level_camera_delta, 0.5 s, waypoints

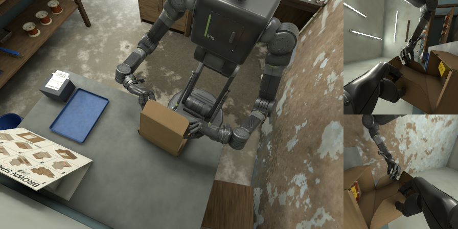R -74 726 335, 18 44 -88, 80 -59 -13, 11, tips 15 35 124, 23 62 125, 6 61 124, -10 41 61, -21 40 56. L 82 726 238, -86 44 -25, 49 58 -65, 12, tips 14 -33 124, 23 -60 125, 6 -61 124, -10 -41 62, -22 -40 55. Base. Camera 900, 4 91 41, 100 -4 0

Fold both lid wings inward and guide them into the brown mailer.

R511541534479491530492t501504499i500497499m500499500r500500500l500500500 L523539528463508505493t502495499i499503499m500502500r500500499l500500500 B500500500
